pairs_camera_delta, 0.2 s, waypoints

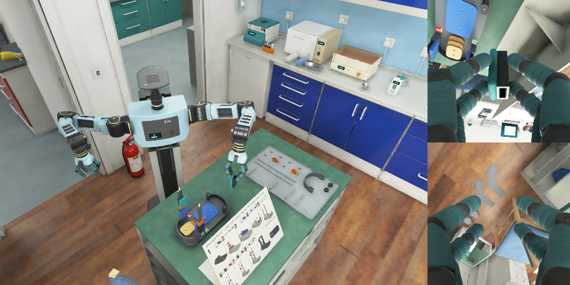R -639 155 1444, 1 74 67, 100 -1 0, 37, tips 19 -27 132, 19 27 131, -19 27 131, -19 -27 131. L 99 155 1312, -10 91 41, 94 22 -26, 16, tips 19 17 131, 19 -16 131, -19 -17 131, -19 17 131. Base. Camera 1314, -1 -74 -67

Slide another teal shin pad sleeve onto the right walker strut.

R: position x=+0 y=+0 z=+0 rotation rx=+0.0 ry=+0.1 rz=-0.1 grip=+1 index index_x=+0 index_y=+0 index_z=+0 middle middle_x=+0 middle_y=+0 middle_z=+0 ring ring_x=+0 ring_y=+0 ring_z=+0 | L: position x=-54 y=+11 z=-47 rotation rx=-0.4 ry=+5.9 rz=+5.4 thumb thumb_x=+0 thumb_y=+0 thumb_z=-1 index index_x=+0 index_y=+0 index_z=+0 middle middle_x=+0 middle_y=+16 middle_z=-6 ring ring_x=+0 ring_y=-16 ring_z=-6 | base forward=+0 left=+0 turn_left=+0.0
